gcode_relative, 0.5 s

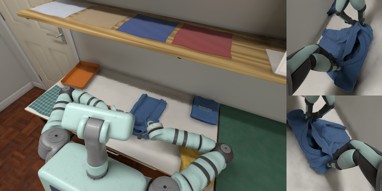R 432 -75 855, 0 0 -100, 91 41 0, 0, tips 13 32 106, 18 42 106, 3 39 105. L 431 61 858, 0 0 -100, -91 41 0, 0, tips 13 -35 106, 19 -44 106, 3 -36 105. Base. Camera 4 -168 1641, 64 22 -74, 38 -92 5

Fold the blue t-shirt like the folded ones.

T1 G91 G1 X0.6 Y-0.1 Z-0.2 A0.0 B0.0 C0.0 S0.1
T2 G91 G1 X0.5 Y0.1 Z-0.2 A0.0 B0.0 C0.0 S0.5
M100 (base) -42.7 0.0 0.0
